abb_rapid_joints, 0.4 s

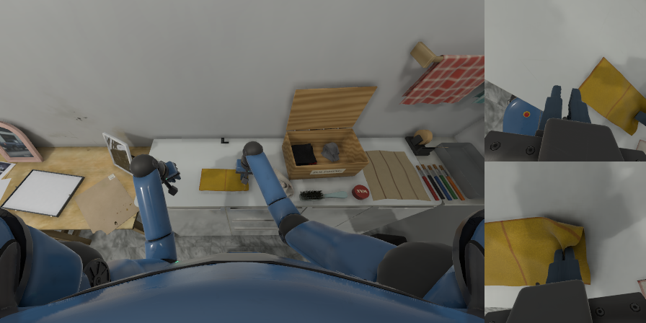R joints -22 18 78 9 -92 22, 515 -3 27, 0 17 -99, 1 -99 -17, 2. L joints 15 -2 122 9 -103 17, 455 284 134, 31 -7 -95, 45 -87 21, 13. Torso joints 717. Base. Head 0 58. Camera 99 0 832, 53 0 -85, 0 -100 0
T_ROB_R: MoveAbsJ [-22.0,18.2,77.6,8.8,-92.1,22.1], vmax, fine, tool0;
T_ROB_R: g_MoveTo 1.9;
T_ROB_L: MoveAbsJ [15.4,-2.3,122.0,9.0,-103.1,16.8], vmax, fine, tool0;
T_ROB_L: g_MoveTo 13.4;
Set_torso [717.4];
Set_base [0.0,0.0,0.0];
Set_head [0.1,57.9];

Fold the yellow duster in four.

T_ROB_R: MoveAbsJ [-21.8,18.1,77.7,8.6,-92.2,21.8], vmax, fine, tool0;
T_ROB_R: g_MoveTo 33.9;
Set_base [0.0,0.1,0.0];
